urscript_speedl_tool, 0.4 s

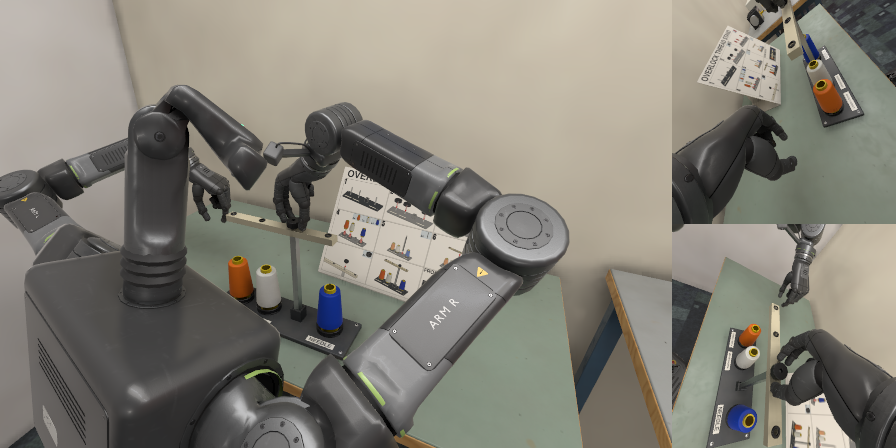R -78 328 629, 0 100 -1, -64 1 77, 35, tips 15 22 125, 24 72 125, 6 72 125, -10 40 62, -22 40 56. L -307 425 825, 0 100 0, -98 0 18, 17, tips 15 -25 124, 15 -70 126, 6 -43 74, -9 -40 66, -21 -39 59. Base. Camera 1333, 1 47 88, 100 -1 0

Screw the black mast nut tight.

speedl(in_tool([0.001, 0.000, -0.001, 0.00, -0.01, -1.86]), a=5) # right
rq_move(162) # right
set_thumb([0.000, 0.000, 0.000]) # right
set_index([0.000, 0.000, 0.000]) # right
set_middle([0.000, 0.000, 0.000]) # right
set_ring([0.000, 0.000, 0.006]) # right
set_little([-0.001, 0.000, 0.004]) # right
speedl(in_tool([0.000, 0.000, 0.000, 0.00, 0.00, 0.00]), a=5) # left
rq_move(211) # left
set_thumb([0.000, 0.000, 0.000]) # left
set_index([0.000, 0.000, 0.000]) # left
set_middle([0.000, 0.000, 0.000]) # left
set_ring([0.000, 0.000, 0.000]) # left
set_little([0.000, 0.000, 0.000]) # left
set_base([0.000, 0.000, 0.000])
